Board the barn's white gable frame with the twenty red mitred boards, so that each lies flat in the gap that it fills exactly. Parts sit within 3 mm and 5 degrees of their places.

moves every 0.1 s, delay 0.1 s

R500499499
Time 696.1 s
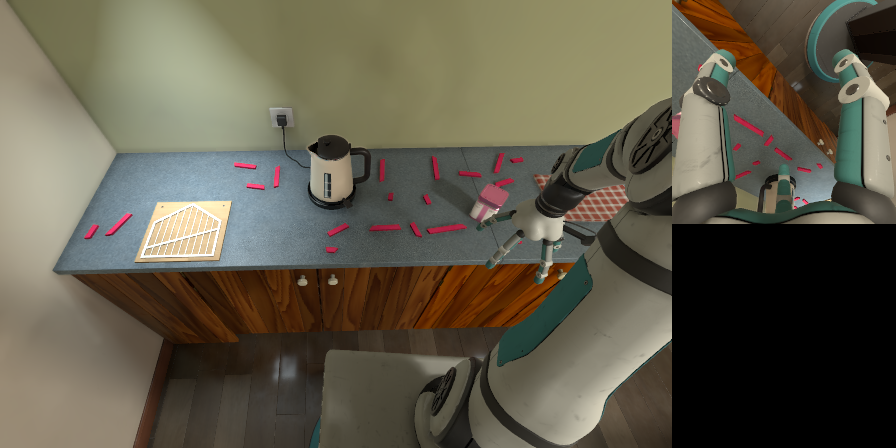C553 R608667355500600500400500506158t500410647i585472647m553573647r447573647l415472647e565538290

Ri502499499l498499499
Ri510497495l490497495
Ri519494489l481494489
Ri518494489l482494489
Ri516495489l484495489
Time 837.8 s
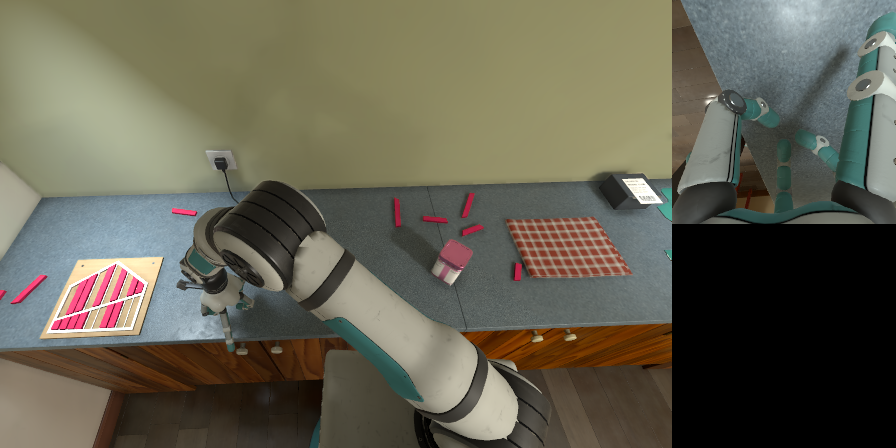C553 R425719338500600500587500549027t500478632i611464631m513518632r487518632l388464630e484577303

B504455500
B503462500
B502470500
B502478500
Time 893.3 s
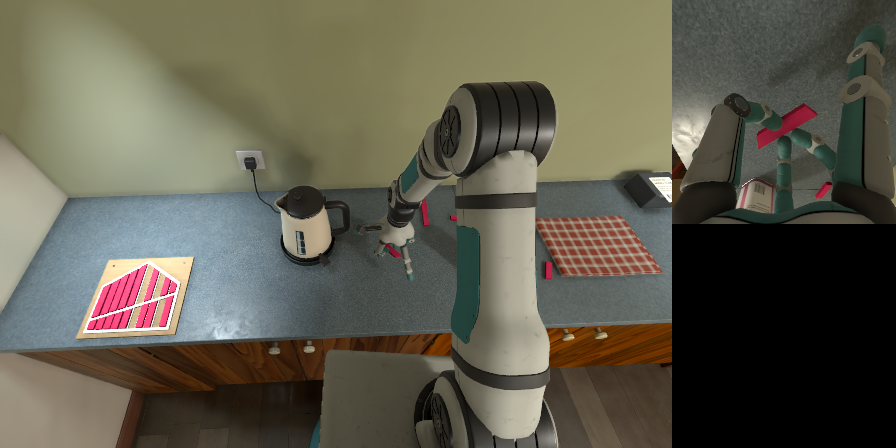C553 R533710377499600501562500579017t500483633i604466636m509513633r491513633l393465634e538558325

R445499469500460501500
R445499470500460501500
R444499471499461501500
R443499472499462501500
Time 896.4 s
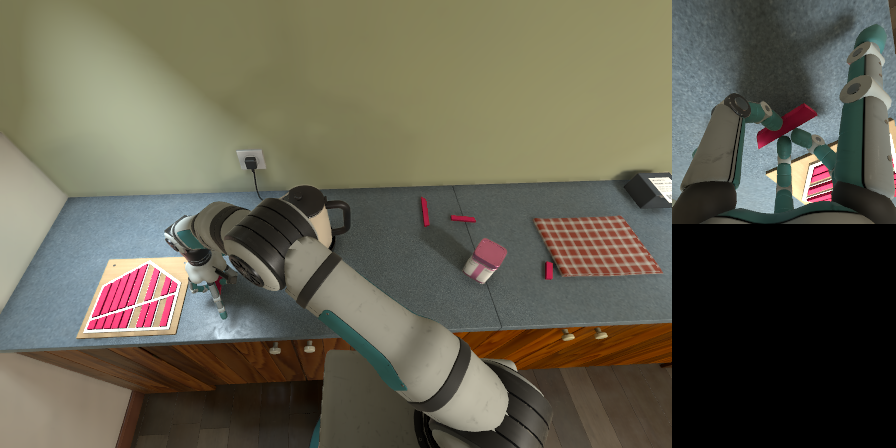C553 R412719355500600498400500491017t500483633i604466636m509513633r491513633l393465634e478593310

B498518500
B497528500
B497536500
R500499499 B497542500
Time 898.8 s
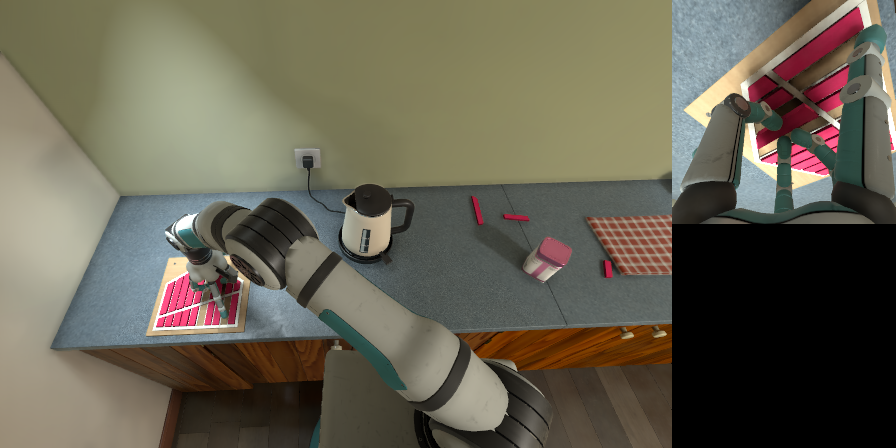C553 R412719357500600498400500494017t500483633i604466636m509513633r491513633l393465634e479594311

R503505500
hold
hold
hold
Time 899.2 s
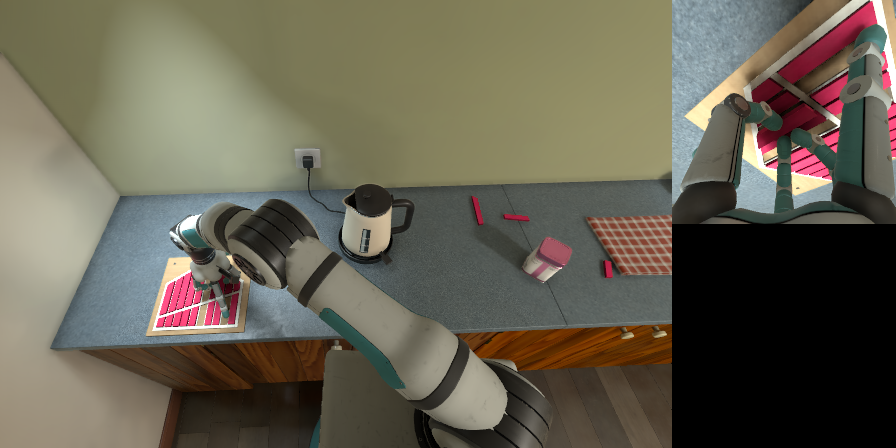C553 R413721357500600498400500495017t500483633i604466636m509513633r491513633l393465634e479595311

hold
R500500500
R500502500
R501504500
R501503499i504499497r499499500l499499499
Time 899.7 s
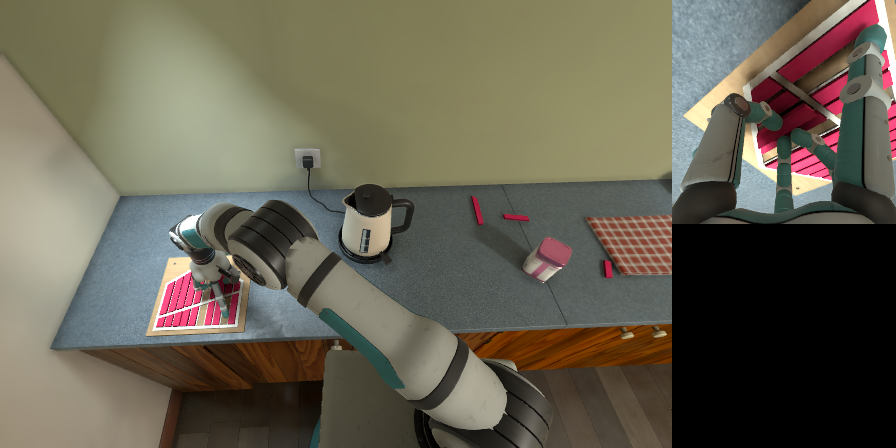C553 R413722357500600498400500495017t500483633i604466636m509513633r491513633l393465634e478597311

R501502499t500501500i501500499r500499500l499500500
R501502499t500499500i500500501m500501500r500501500
Rm501501500r500501500
Rt500498500r499501500l501500501
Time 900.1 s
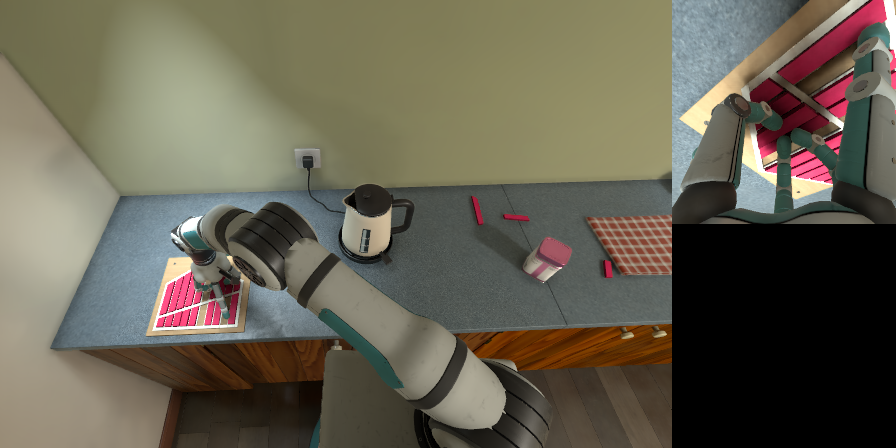C553 R413724358500600498400500495017t500483633i605466636m509514633r491514633l393466634e478598312

Rt500497500i502499499m502503500r498503500l499500500
Rt500496500m503504500r497503500l499499499
Ri503499498m502503500r498503500
Ri504499497l497499497
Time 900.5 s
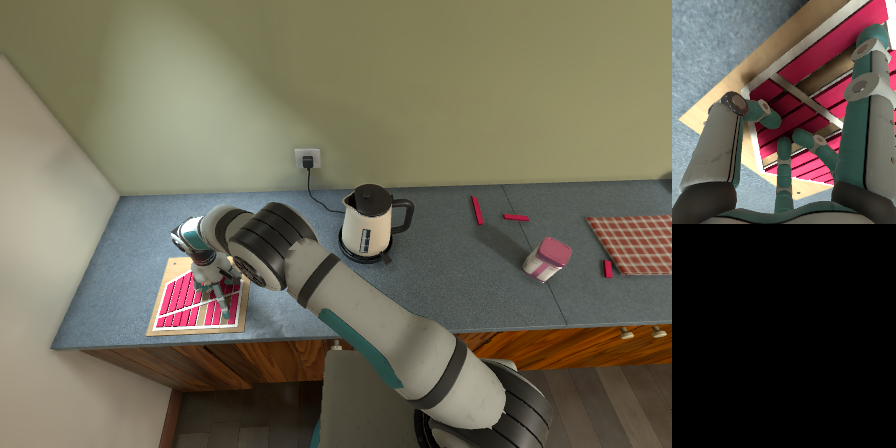C553 R413724358500600498400500495024t500479633i606465635m512517633r489516633l393465635e478597312

R501492499i505499496r499501500l496499496
R502483499i504499496l496499497
R505467500i503499497l493498494
R509451501l494498494
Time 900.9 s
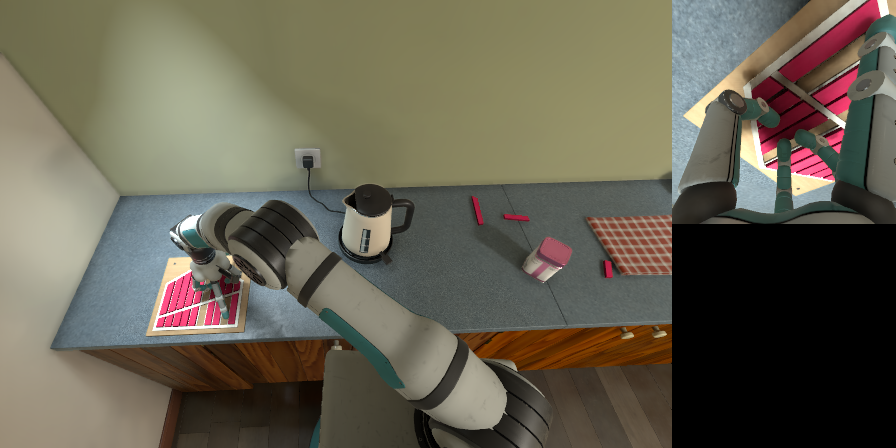C553 R413719358500600498400500495027t500478633i610464632m512517633r488517633l392465634e480592311

R516442503i504499496l497499497
R524441506l498499498
R532444509l496499497
R538449511500501500500l497499497
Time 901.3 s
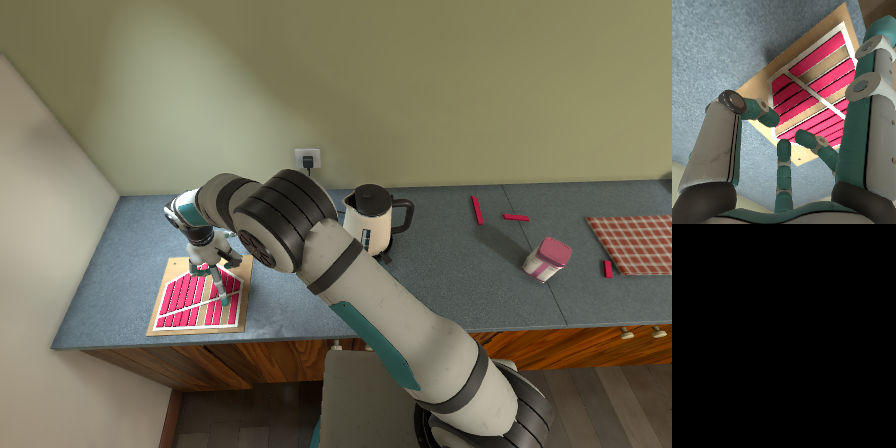C553 R421695360499600498400499495027t500478633i610465632m512517633r487518633l389464631e489572308

R545455513
R549460514
R553466516500501499500
R556471517
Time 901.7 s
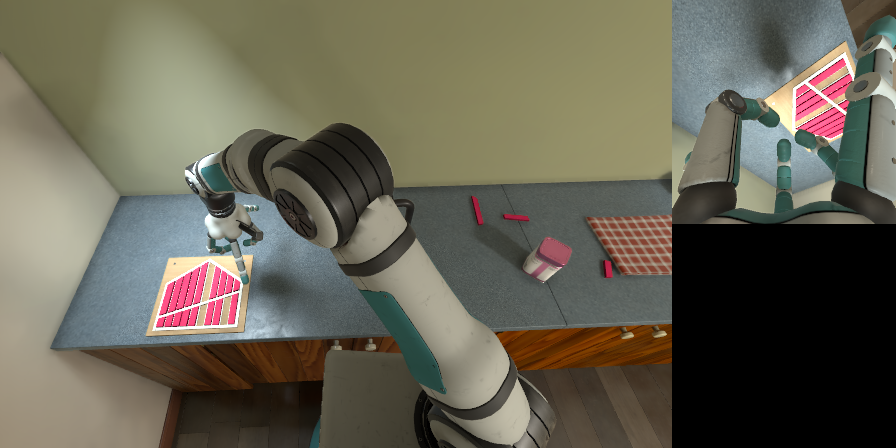C553 R440676366499600498400499496027t500478633i610465632m512517633r487518633l387463629e504557306

R558476517
R559480518501501499500
R560483518
R560485518
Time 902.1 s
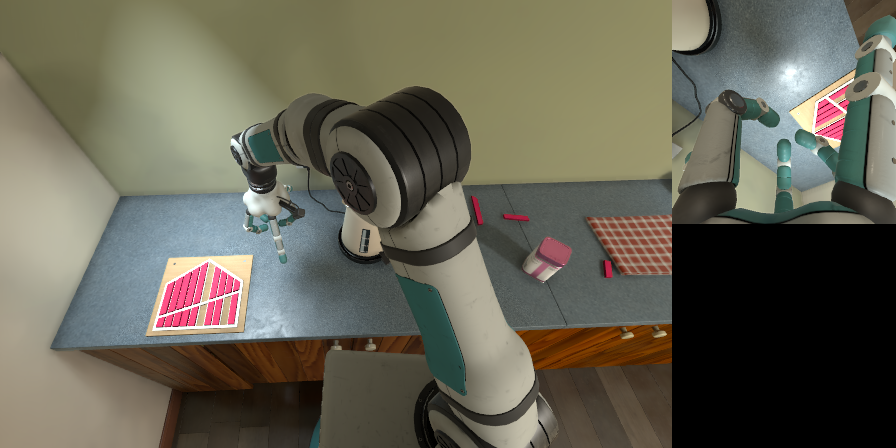C553 R465667374499600499400499498027t500478633i610465632m512517633r487518633l387463629e517548305

R561488519500501500500
R561491519501501500500
R562493519501501499500
R562494519501501499500
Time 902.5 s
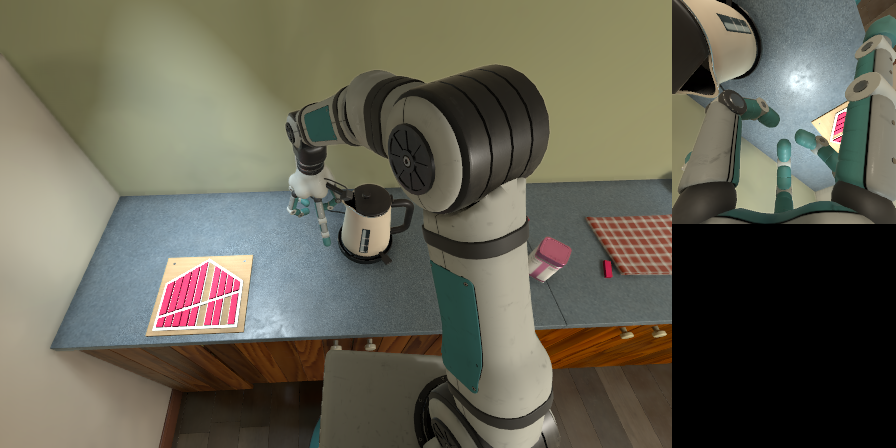C553 R491663383499600500400499499027t500478633i610465632m512517633r487518633l387463629e528545305

R561495519
R561497519501501499500
R562498519
R562499519501501499500
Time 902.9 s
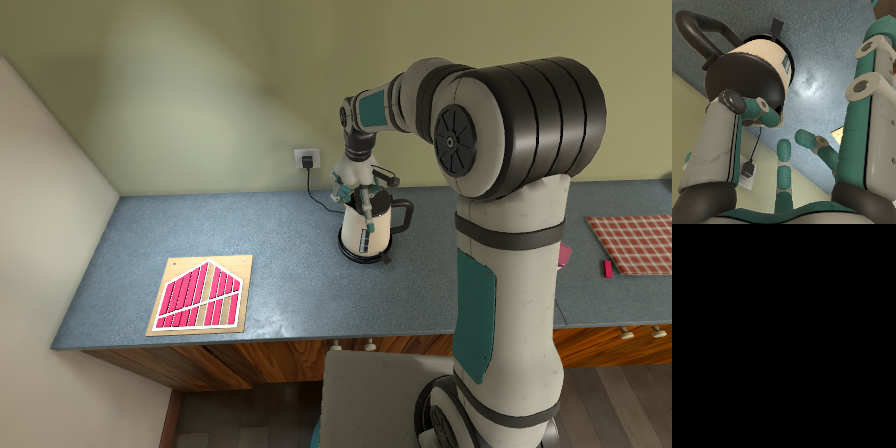C553 R517661392500600501400500500027t500478633i610465632m512517633r487518633l387463629e538544307

R561501519501501500500
R561503519501501500500
R562504520502501499500
R562505519
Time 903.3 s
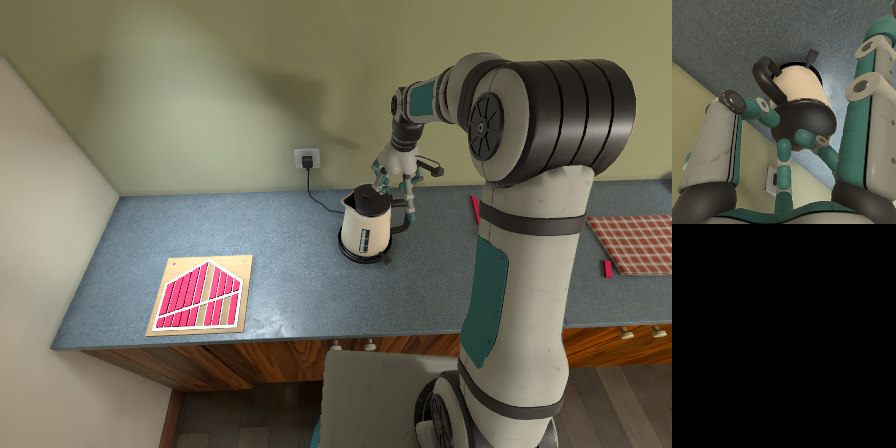C553 R543662401499600502400499501027t500478633i610465632m512517633r487518633l387463629e547548313

R561507519501501499500
R560509519501502500500
R560512519
R560515518
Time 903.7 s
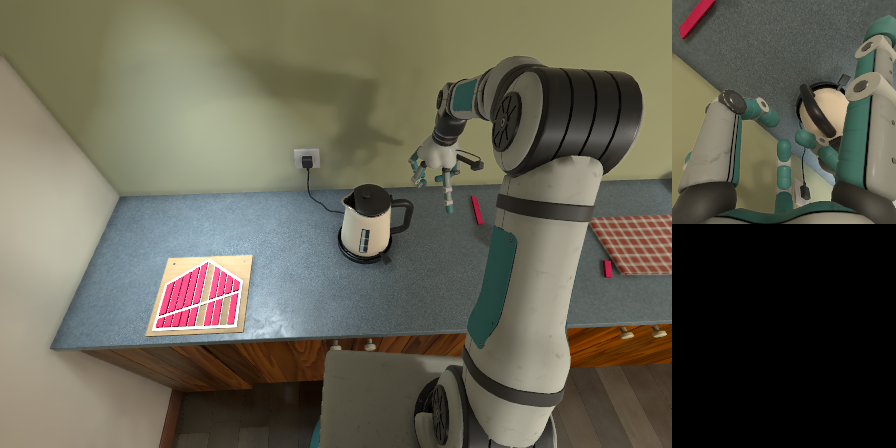C553 R570666410499600503400499503027t500478633i610465632m512517633r487518633l387463629e557555321

R559518518501501499500
R557522518
R555527517
R552531516501501499500
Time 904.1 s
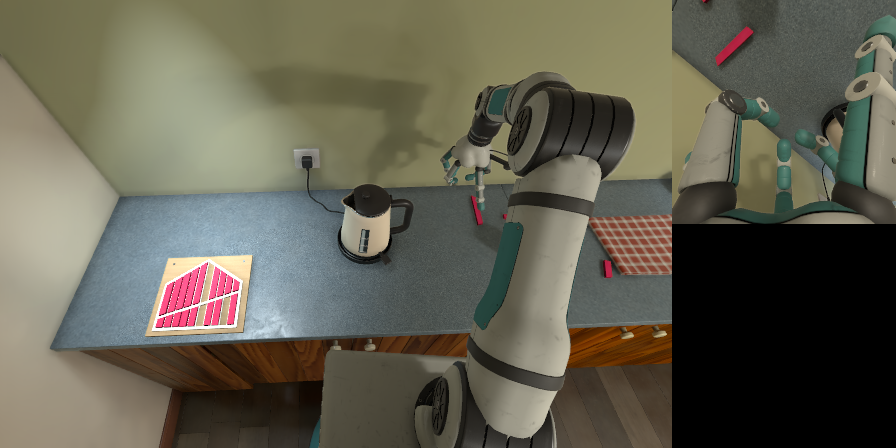C553 R595675418499600503400499504027t500478633i610465632m512517633r487518633l387463629e569569330

R548537515
R544542514
R537549512501501500500
R530554509
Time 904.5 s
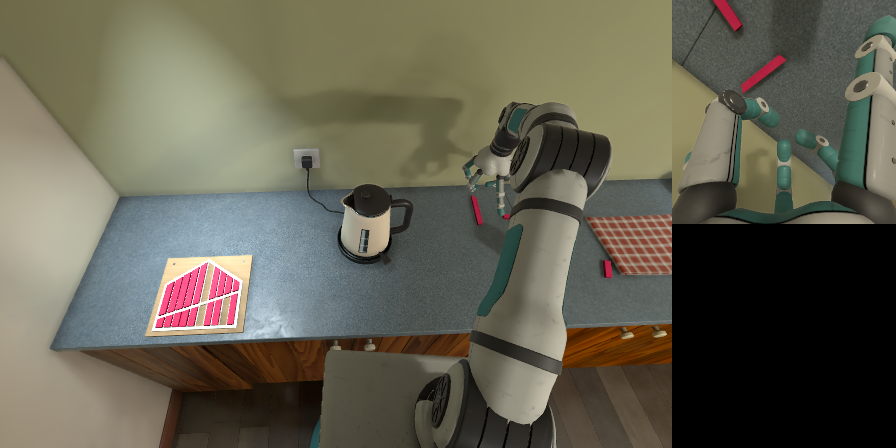C553 R615692424500600503400500505027t500478633i610465632m512517633r487518633l387463629e580591337

R521557506
R513556504
R506546503
R501531501
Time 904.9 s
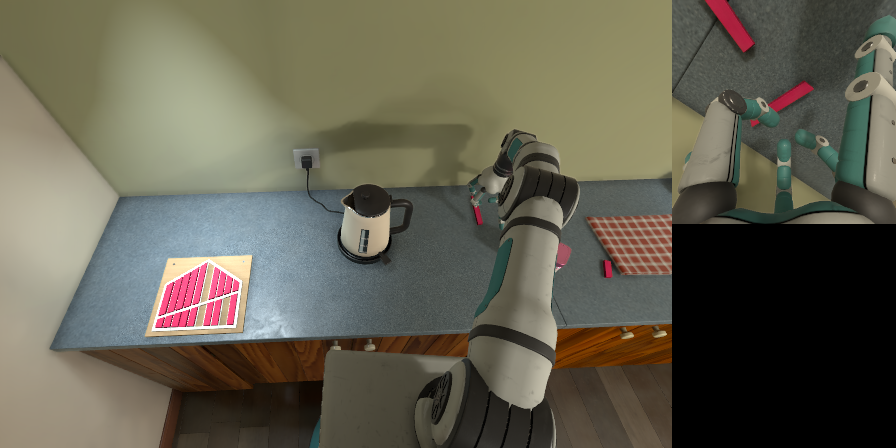C553 R624717427499600503400499506027t500478633i610465632m512517633r487518633l387463629e584614340

R499515500
R499505499
hold
hold
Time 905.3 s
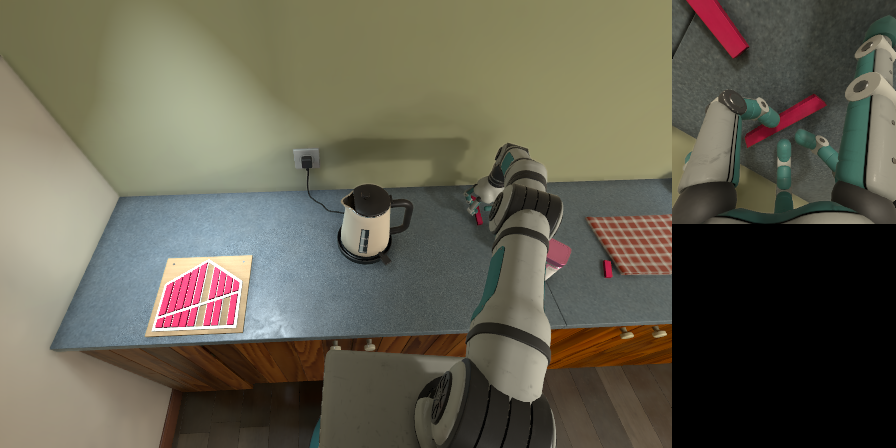C553 R624723427500600504400499506027t500478633i610465632m512517633r487518633l387463629e584618341

hold
hold
R498499499
hold
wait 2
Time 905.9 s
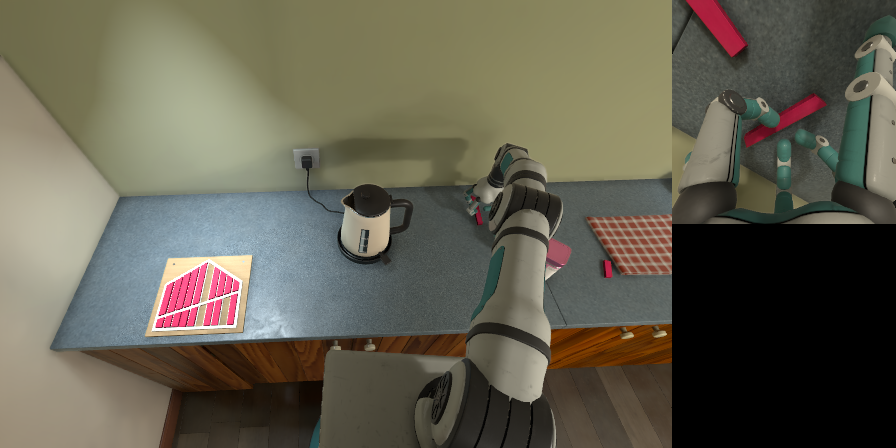C553 R624723427500600504400500506027t500478633i610465632m512517633r487518633l387463629e584618341

R499502498
R498506497500501500500
R498507497
R499506498
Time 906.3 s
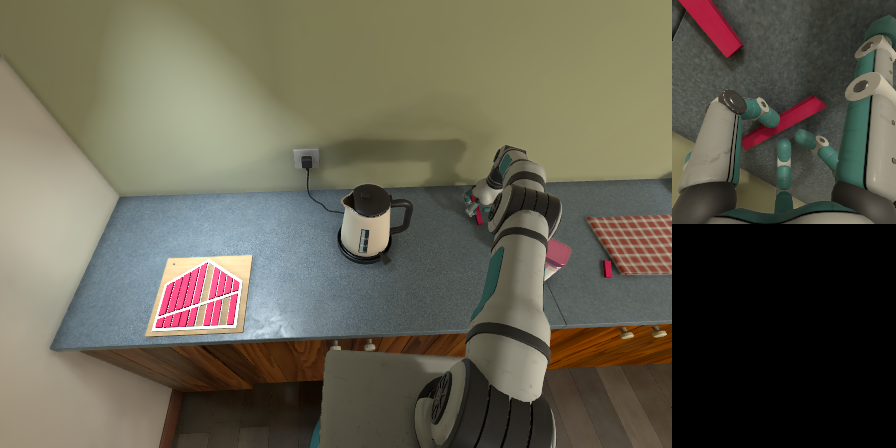C553 R623725427500600504400500507027t500478633i610465632m512517633r487518633l387463629e584619341

R500503499
R500501498t500502500m499498500r501498500
Rt500505500m497496500r503496500
R499499498t500505500m497496500r503496500
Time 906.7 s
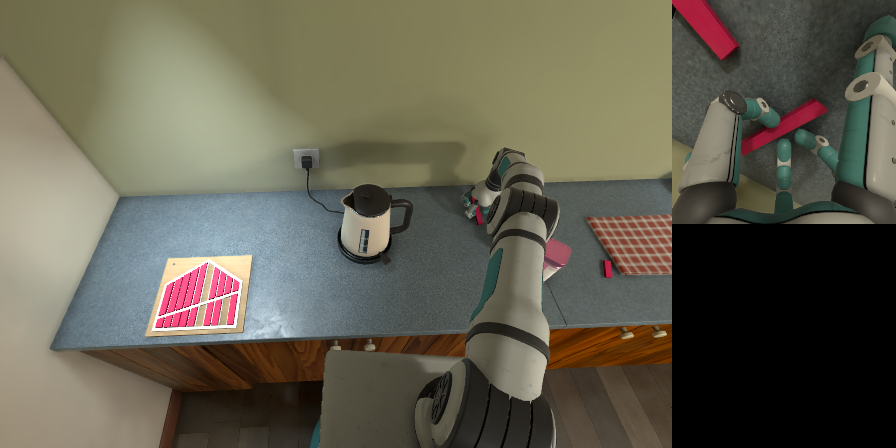C553 R624727427500600504400500507024t500480633i610465632m512516633r488516633l387463629e584621341

Rt500505500m497496500r503496500
Rt500505500m497495500r503496500
Rt500501499m500499499r500499499
Rt500501498i502499498m499498498r501499498l502501502
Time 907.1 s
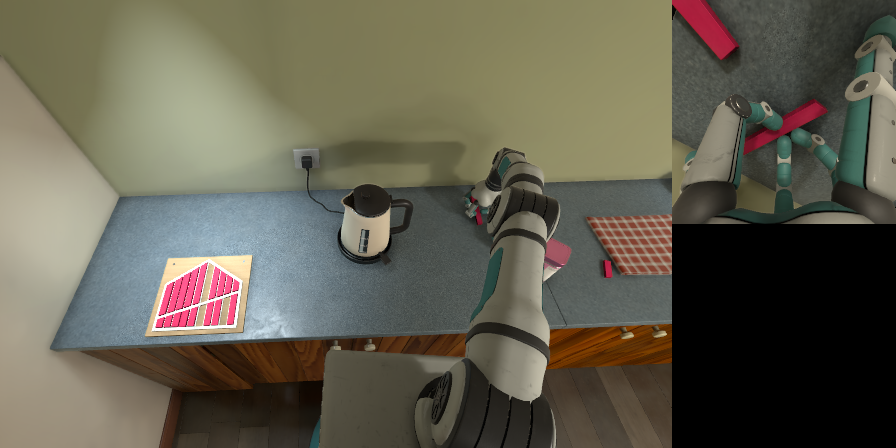C553 R623726427500600504400500507017t500484634i610465632m509514634r491514634l387463629e584620341

R500499498i501499499l504501504
R499492497r500499499l505501504
R497483495i500500499m500499499
R491476489
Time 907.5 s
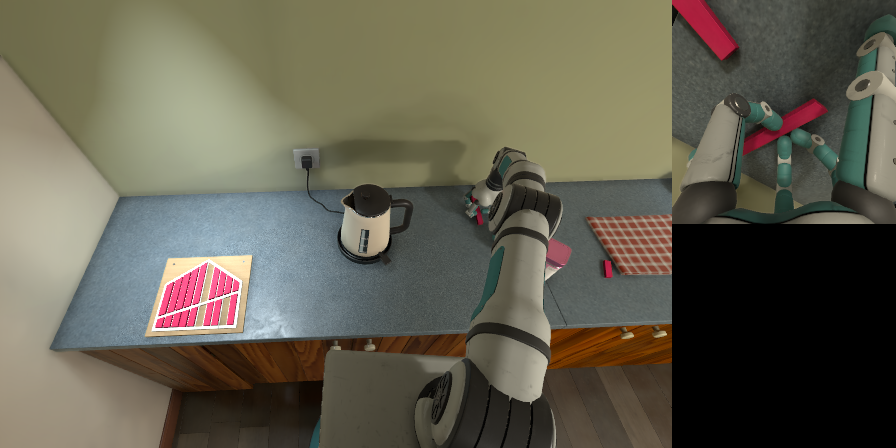C553 R623723426500600504400500507017t500483633i610464632m509513633r491514632l392465633e584615340

R484473481l501501501
R479473474
R474478468500499500500
R469483463
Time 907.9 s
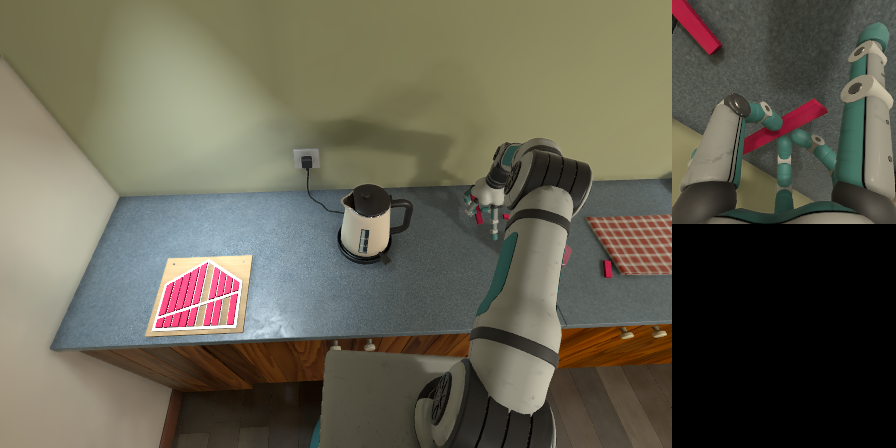C553 R615713416500600505400500506017t500483633i605466636m509513633r491514632l393465634e580591337

R464487457
R460491453
R457494451499499500500
R456496451
